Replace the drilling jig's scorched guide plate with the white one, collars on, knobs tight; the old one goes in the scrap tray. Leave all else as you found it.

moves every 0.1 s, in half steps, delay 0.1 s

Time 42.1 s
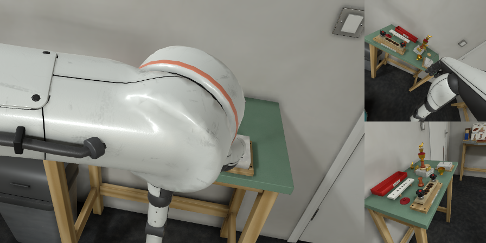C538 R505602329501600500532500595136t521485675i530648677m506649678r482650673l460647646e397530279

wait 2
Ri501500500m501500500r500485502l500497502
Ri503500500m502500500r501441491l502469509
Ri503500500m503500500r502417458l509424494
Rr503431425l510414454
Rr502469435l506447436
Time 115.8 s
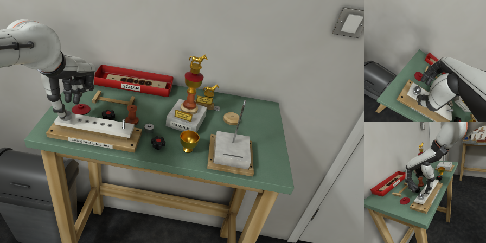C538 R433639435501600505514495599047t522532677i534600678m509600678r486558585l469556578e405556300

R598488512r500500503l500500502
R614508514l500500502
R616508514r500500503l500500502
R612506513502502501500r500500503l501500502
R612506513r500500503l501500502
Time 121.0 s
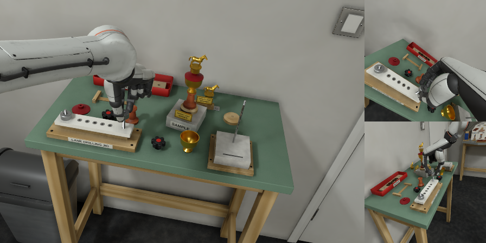C538 R472638429502600506515494599020t521544676i534583678m509587677r486561580l469560572e416559306

hold
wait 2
R499502496
R498506493
R499508496501500502500
R499510498
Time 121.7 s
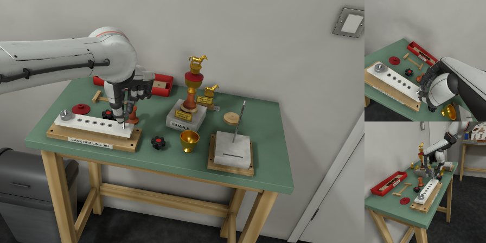C538 R472639428502600505515494599020t521544676i534583678m509587677r486561580l469560572e416559306

R499514498500500500500i498492497
R499516498
R499520498
R499524498
R499524498
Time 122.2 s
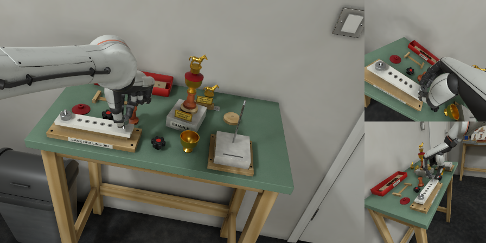C538 R472643428501600506515494599020t521544676i534583678m509587677r486561580l469560572e416559306

R499520496
hold
R501502498
hold
hold
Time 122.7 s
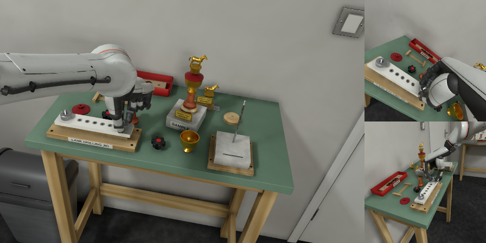C538 R472647428501600506514494599020t521544676i534583678m509587677r486561580l469560572e417559307

Rt502509498i499494498m500496499
R499500498t501503499i500498499m500499499
Rt500499500i500501500m500501500
Rt500499500i500501500m500501500
Rt500498500i499502500m500502500
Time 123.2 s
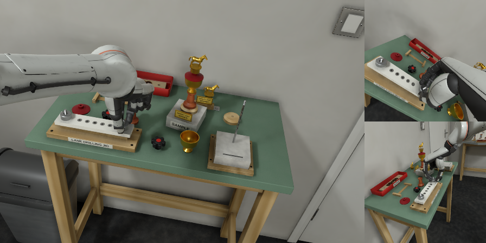C538 R472648428501600506515494599022t521543676i534584678m509588677r486561580l469560572e417560307

R501496498t500498500i500502500m500502500
R501484498t500494500i500507500m500506500r500499502l500499502
R503468497t500490500i500515500m500511500r500500505l500500504
R514452495t500491500i500514500m500510500r500498505l500498505
R531450494498502499500r500497509l501497508
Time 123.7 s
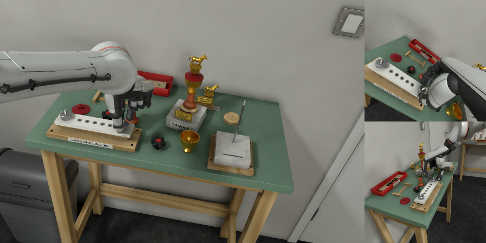C538 R472643428501600506515494599041t521534676i534596678m509598678r486560583l468559575e417559306

R558486491496502501500
R582530487496502501500r499501505l501500504
R588554486495502503500r500500503l501500502
R582548487496504501500r500500503l501500502
R561534489r500499502
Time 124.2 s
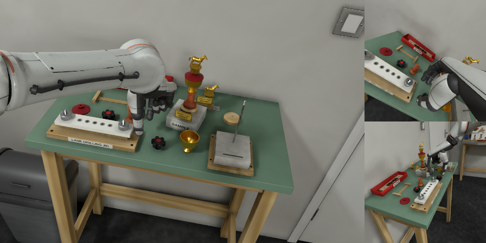C538 R488645425500600502516498599049t521531676i534602678m509601678r486558591l469557583e424563311

R537522491499502498500l500499501
R516508496
hold
hold
R499498498500500500500
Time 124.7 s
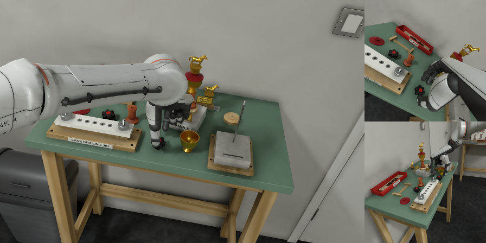C538 R498651424500600500518500598049t521531676i534602678m509601678r486557593l469555584e430566314

hold
hold
hold
R500510500t501502500i499497500m500498500
R502522501t501505500i499494500m500496500
R500530500m500496500
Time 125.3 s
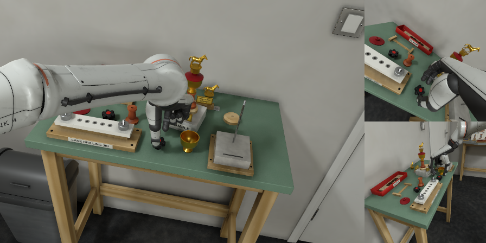C538 R498652424500600500518500598047t521532676i534600678m509600678r486557593l469555584e430567315

R501526498t500504500i500495500m500496500
R499518498t500503500i500495500m500496500
R501508498t500503500i500495500m500496500
Rt500503500i500494500m500496500
R499500498t500499500i500499500m500496500
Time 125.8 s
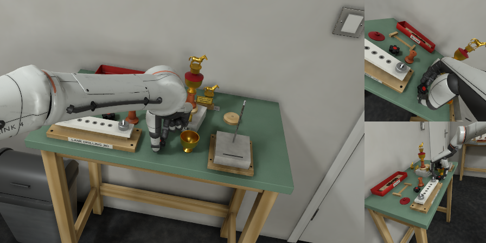C538 R498657424500600500518500598034t522537676i533592678m509594678r486557593l469555584e431567315

Rm500496500
R499498498t500501500i500497499m500501500
R501484498t500508499i500495499m500499500r500500499l501500499
R498466499t501514497i499493498m500497498r500500496l501501496
R494440500501496498500t501517496i499491498m500494498
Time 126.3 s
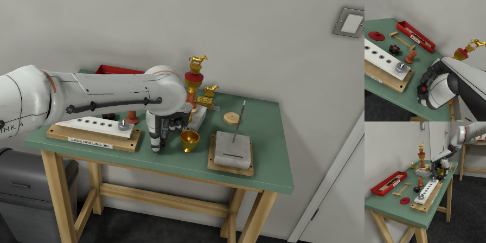C538 R498657424500600500518500598033t521536677i534590678m509592678r486557593l469555584e431567315

R485424500500488500500r500500496l501501496
R470418502500474500500i499490498m500494498r500500496l501501496
R453426506500458500500t502514497r500501496
R433452511499440502500r500501496l500501497
R420476512499430502500i498491497r500501496l500501497
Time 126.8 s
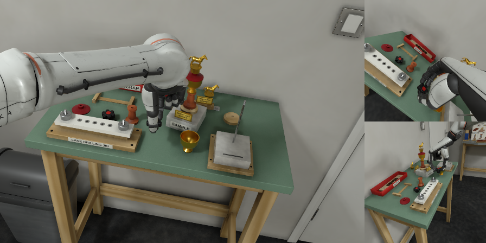C538 R492639425502600501499499600031t521539676i534590679m509591677r486558586l470557578e429566314

R422494512499430502500
R429496510499436502500r500501496l500501497
R448500507497454503500
R465500505497472503500
R485502502499486504500r499502499l500501499
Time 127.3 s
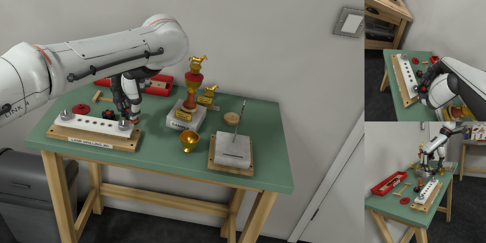C538 R474636428502600501445501584031t521538676i534590678m509591677r486559581l469559573e432571321

hold
R499500498
R499498498
hold
hold
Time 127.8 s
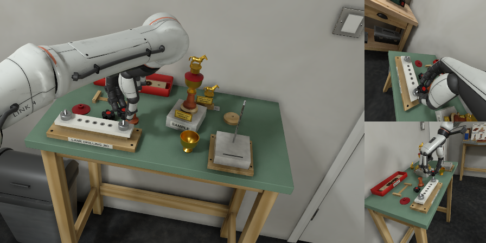C538 R472636429501600500440500580031t521538676i534590678m509591677r486560580l469560572e433572323

R498502499
R496506499
R496508499
R497510497
R499512498
R499512498
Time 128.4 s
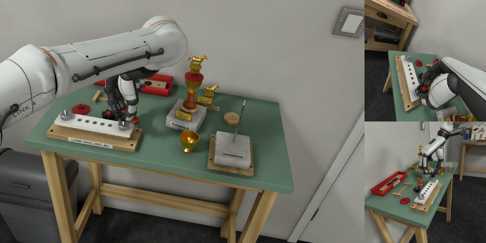C538 R472639429501600500440500580031t521538676i534590678m509591677r486560580l469560572e433572323

R499508498
R499506498500504500500
R501502498500518500500t503515496r500501499
R499498498500534500500
R499498498500546500500
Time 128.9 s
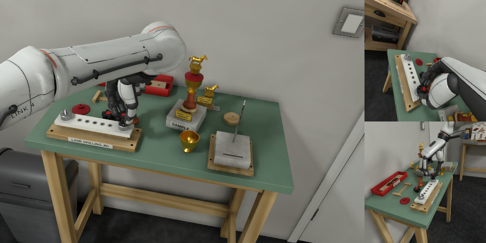C538 R472640429500600500445500583031t521538676i534590678m509591677r486561580l469560572e432571322

R499498498502552501500
R499498498502550499500
R499498498501544498500
R499498498501526498500
hold
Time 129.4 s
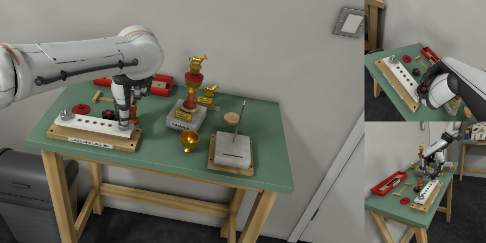C538 R472640429500600500485499599031t521538676i534590678m509591677r486561579l469560572e423563313

hold
R498498499t503511498i499493498m500496499
R498498501t501504499i500498499m500499499
R497498503t500499500i500501500m500501500
R496498507i500502500m500502500
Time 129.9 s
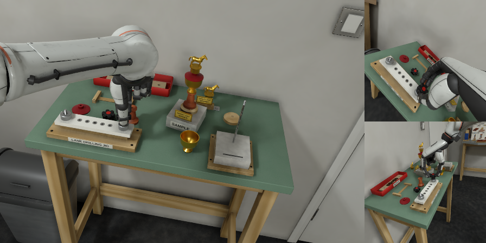C538 R472640429500600501488499599033t521536676i534590678m509591677r486561579l469560572e422563313

R497496510t500499500i500503500m500503500
R495498511i500503500m500503500
R480498511500498500500t501499499i500507500m500506500r500499502l500499502
R465498515500496500500t501499499i500509500m500507500l500500504
R464498526500496500500t502502499r500497508l500498505
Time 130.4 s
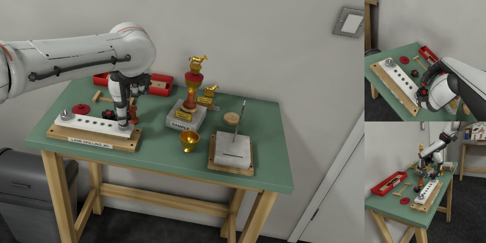C538 R469640432500600500487500599049t519526677i534596678m509597677r486560581l468559573e422564314

R478498536502496501500t503505500i500503500m500503501r500498505l501497508
R498498539502494501500t501507500r500496506l501498505
R515498537t499509499r500498505
R532498527502494499500t494509499l501500502
R544498512502494499500t491506499r500500503l501500502
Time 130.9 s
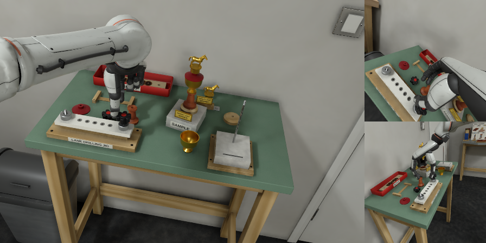C538 R467640442500600500483500599046t530534676i534601678m509601678r486556590l469557581e425568322

R546500491500494500500t489500500r500501502
R540500473500494500500t489493501r500501502l500499502
R525500459502494499500t492488502r500501502
R507502452502494501500t496484502l501499501
R485500457500494500500t501484502
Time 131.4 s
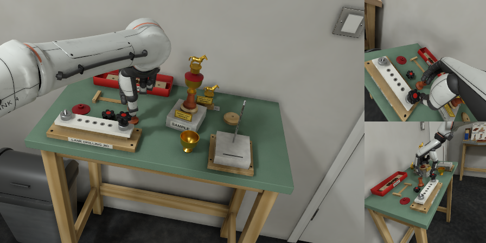C538 R475640437501600501479499598041t514538675i534601678m509601678r486557593l469556584e428569321

R469500467500494500500t505488501
R459498485500496500500t507493501
R456500501498496499500t507498501
R464498519498494499500t506503501
R475498531t503505500
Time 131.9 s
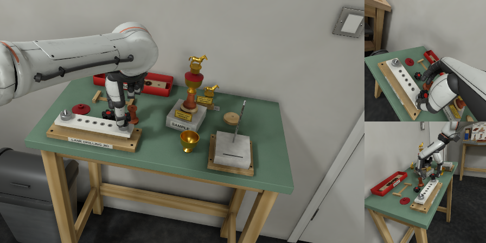C538 R466641433501600501474500597058t520522677i534601678m509601678r486557594l470555584e423565316

R492498537499496502500t502508500
R509498537501494502500t499511499
R527500530502494501500t495513499
R541500515502494499500t490511498
R549500496502494499500t488504499
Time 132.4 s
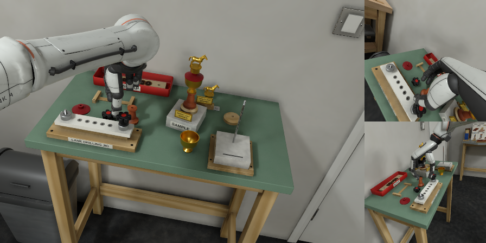C538 R467640442500600500470500595042t530538676i534601678m509601678r486557594l470555584e428571325

R545500479502494499500t487497500
R531500463500494500500t490490501
R514502454500494500500t495486502
R493502455500494500500t500484502
R473500460500494500500t505487502
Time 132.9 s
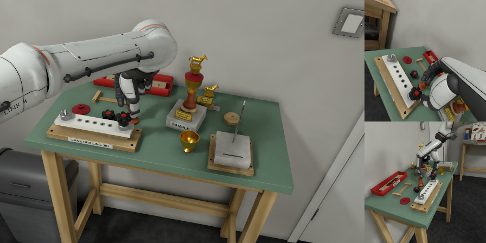C538 R474641435500600501465500594045t513535675i534601678m509601678r486557594l470555584e430571323

R461498477t507491502
R458498495500496500500t508496501
R461500514498494501500t507501501
R470500527499494502500t506504500
R486498536500496500500t504507500
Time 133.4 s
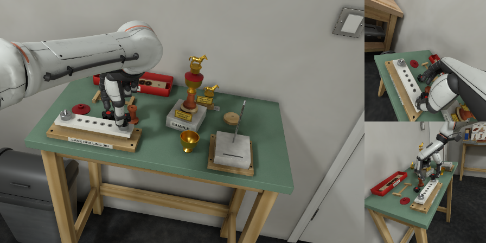C538 R464641433500600500461500592060t521520677i534601678m509601678r486557594l470555584e425567319

R504498538500496500500t501510499
R522498533502494501500t496513499
R539500523502494499500t492511499
R547500502502494499500t489505499
R548502484502494499500t487498500
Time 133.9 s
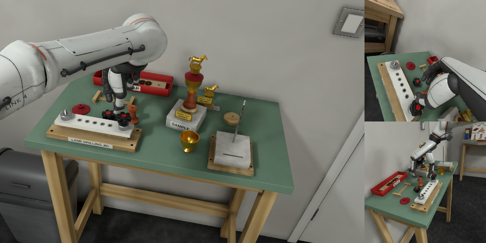C538 R467641442500600500457500590041t530539676i534601678m509601678r486557594l470555584e429573327

R538500467500494500500t488490501
R522502454500494500500t492484502
R500502452500494500500t498481503
R478500457500494500500t505484503
R466498472500496500500t507490502
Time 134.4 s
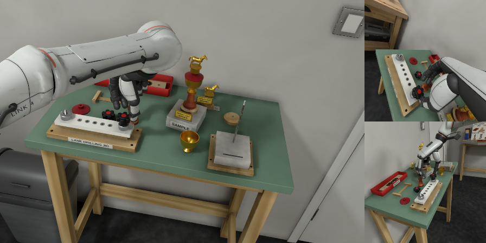C538 R471641432500600501452499588053t513527676i534601678m509601678r486557594l470555584e430570322

R459498489500496500500t508496501
R460500510498496501500t507501500
R467500524498494501500t506505500
R483498535500494500500t503507500
R498498539t500510499
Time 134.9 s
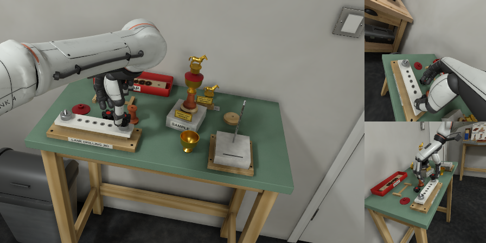C538 R462641435500600500448500585061t527519678i534601678m509601678r486557594l470555584e428570323

R517498536502494501500t496513499
R535500526t491511499
R547500508502494499500t489505499
R548502490501492498500t486497500
R539502471501492498500t488490501
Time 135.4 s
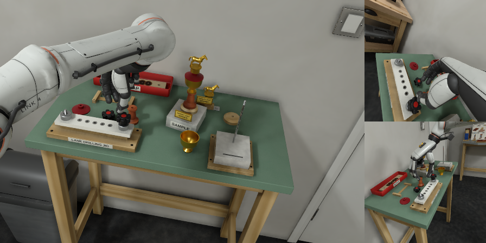C538 R469641440500600500444500583036t522544674i534601678m509601678r486557594l470555584e434578330

R526502457500494500500t493485502
R507500452500496500500t499483503
R490502454500492500500t505486503
R490500466500468500500t507492502
R504500478500444500500t508496501
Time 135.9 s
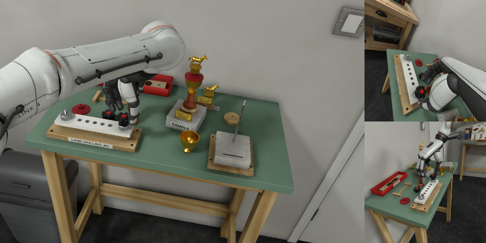C538 R470641430501600501434500575055t517525677i534601678m509601678r486557594l470555584e434574326

R512502487498438501500t505502500
R509500490498460501500t502507499
Rt501508499
hold
Rt500502500
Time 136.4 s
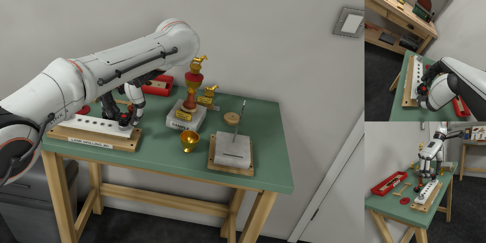C538 R472642428501600501415500552049t522531677i534601678m509601678r486557594l470555584e440584333

hold
hold
R499498498500498500500i500499500m500499500
R501498498500488500500t500505500i500495500m500494500
R501500498500478500500
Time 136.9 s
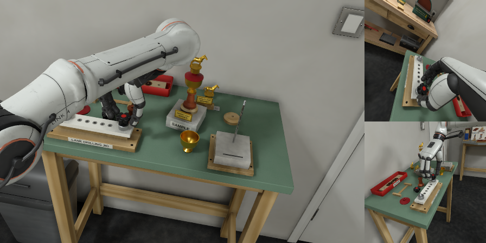C538 R472642428500600501414500551047t521532677i534600678m509600678r486557594l470555584e440584333

R501500498500482500500t500505500i500495500m500494500
Rt500504500i500495500m500494500
R499498498t500504500i500495500m500494500
Rt500504500i500495500m500499499
Rt500501500i499499500m500498499
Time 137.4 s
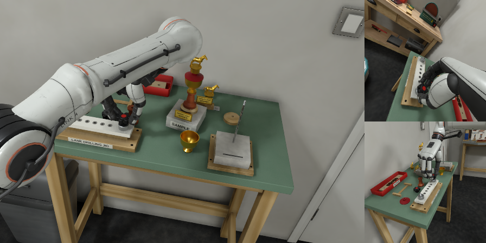C538 R472642428500600501409500542033t522538677i534593678m509592679r486557594l470555584e442589337

Rt501514496i499494498m499492497r500500498l500500498
Rt502527492i498487496m499485495r500500496l500500496
R499498498500502500500r500500496l501500496
R499498498500514500500m500486495r500500496l501501496
R501498498500530500500r500500496l501501496
R501498498500548500500t503527492i498487496m499485495r500500496
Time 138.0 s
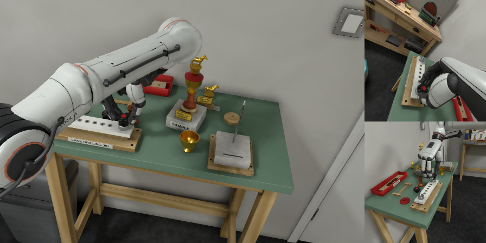C538 R472642428500600500413500548030t521540676i534591678m509591678r486557588l470556579e441585334

R501498498500564500500t503531490i497485496m499484494r500501496l500501497
R501498496501576498500t503534488i497483495m499482493r500501496l500501497
R501498496501580498500t504536487i497482494m499482492r499501496l500501497
R499498496503576497500r499501497l500501497
R499498496503572497500r499502498l500501498
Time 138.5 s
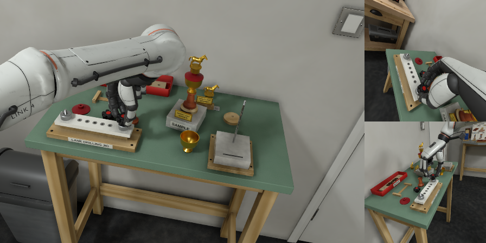C538 R472642429499600499452501588029t521541676i534591678m508591678r486558583l470558575e431570321

R499498496501566496500
R499498496501562498500t503535487r500502499l500501499
R499498496501556498500
R499498496501552496500r500502499
R499498498501550496500
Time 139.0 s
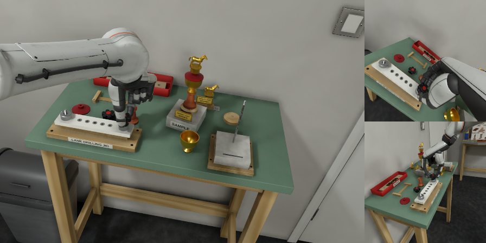C538 R472642429499600500510500599029t522541676i534591678m508591678r486560580l469559572e419561310

R499498498499548498500
R499498498499546498500
R499498496499546498500
R499498496498548499500
R499498498498550499500
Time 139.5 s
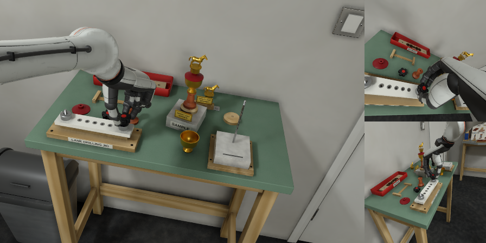C538 R472642429500600501553499585029t522541676i534591678m508591678r486561580l469559572e413559307

R499498498499554498500
R501498498499558498500
R501498498498566499500
R501498498498570499500
R501498498496572499500
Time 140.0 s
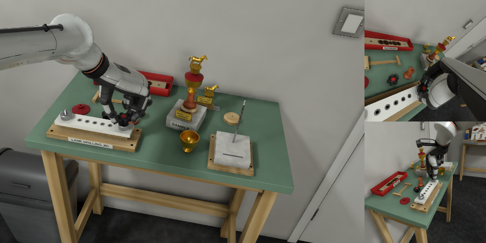C538 R472642429499600502591500541029t522541676i534591678m508591678r486561580l469559572e411561314

R501498498496568499500
R499498498498554499500t502535488
R499498498498538499500
R501498498498522499500
hold
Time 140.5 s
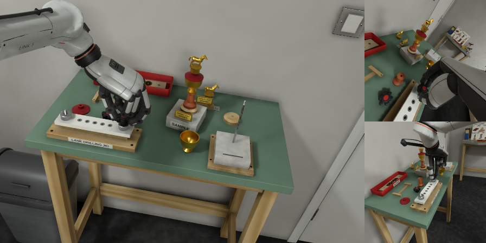C538 R472642429501600501600500492029t521541676i534591678m508591678r486561580l469559572e412567326

Rt502532489i498483495m501483494r499501499
Rt501525492i498487496m501487495
Rt501524493
hold
Rt500519495i498490497m500490496
Rt500507498i500497499m500497499
